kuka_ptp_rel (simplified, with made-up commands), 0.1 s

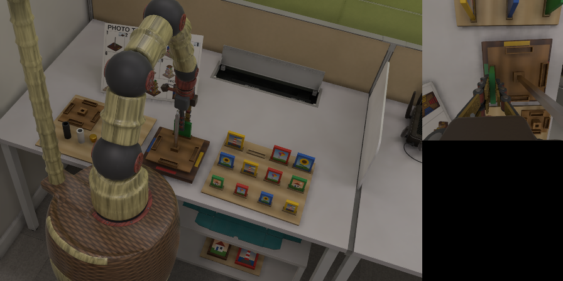R joints -16 23 50 79 -1 27 90, 558 154 103, 1 0 -100, -96 -29 -1, 11. Torso joints 315. Base. Camera -556 -586 1454, 60 33 -73, 56 -82 9

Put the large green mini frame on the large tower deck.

GRIP(22.1)
